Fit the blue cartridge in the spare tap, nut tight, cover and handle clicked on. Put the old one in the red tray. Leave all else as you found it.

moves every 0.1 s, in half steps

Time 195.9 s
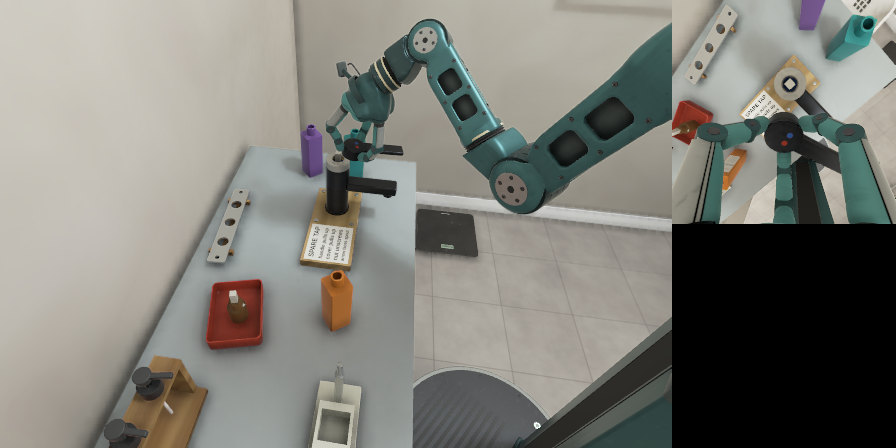C546 R507612421482597514598517507038t500472651i524514652m477513651e570591368

R474452541508534502500i462476471
R476478535506530502500i462476471
R482510527504524502500i462476471
R487536521504516502500i462476471
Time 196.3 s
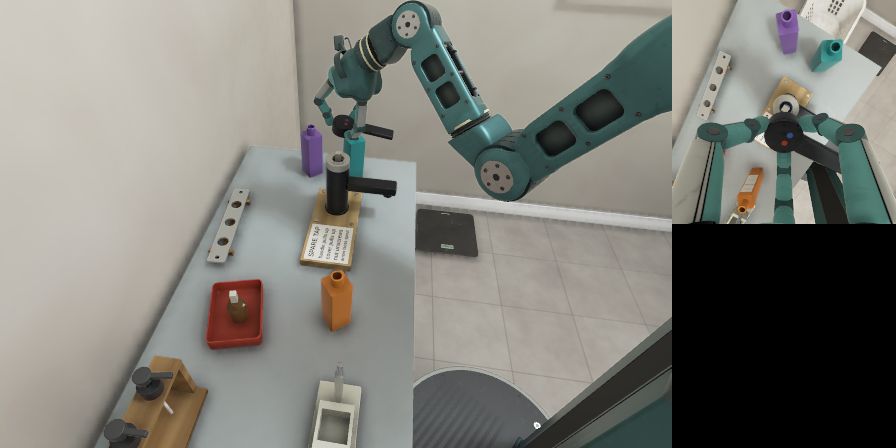C546 R502607429485596521597519486038t500472651i524514652m477513651e565588371

R493554514504510502500i462476471
R498560506i462476471
R500552500500502500500i462476471
R500538500i462476471
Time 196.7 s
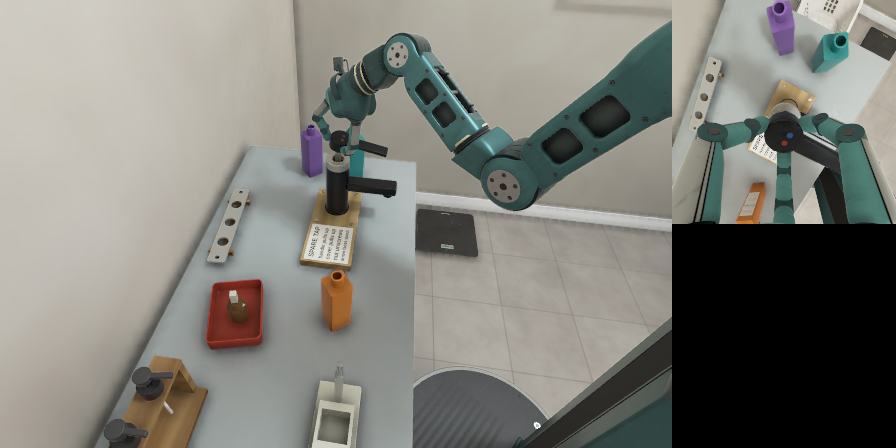C546 R501619431485596523596519482038t500472651i524514652m477513651e567590368

R500520500i462476471
Ri462476471
Ri462476471
Ri462476471
Ri462476471
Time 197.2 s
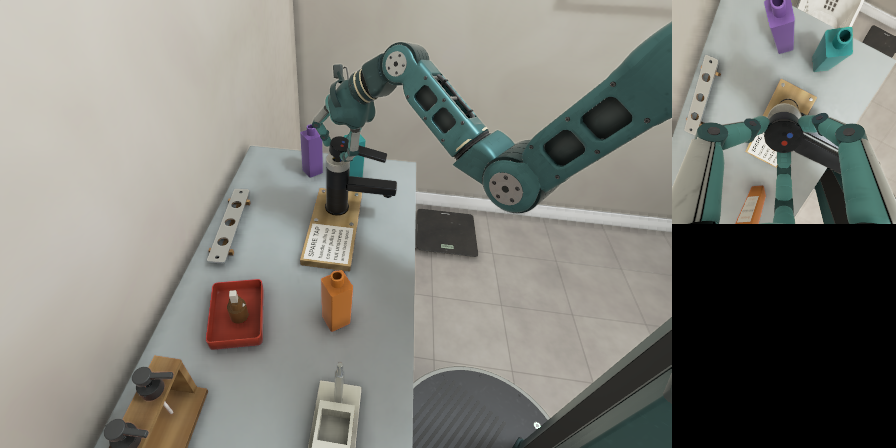C546 R501621431485596523596519482038t500472651i524514652m477513651e568590367

R500504498i462476471
R500508498i462476471
R500510500i462476471
Ri462476471
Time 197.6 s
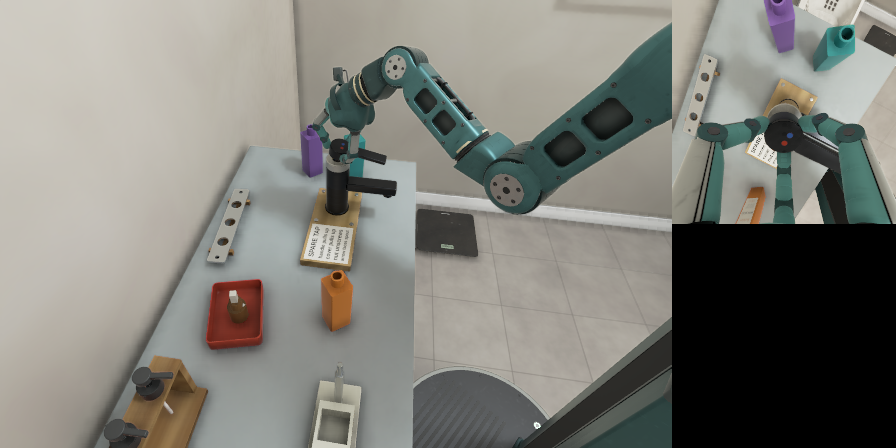C546 R501623431485596523596519481038t500472651i524514652m477513651e568591367

R500502502i462476471
R498500504i462475471
R496500508i462475471
R496500508i462475471
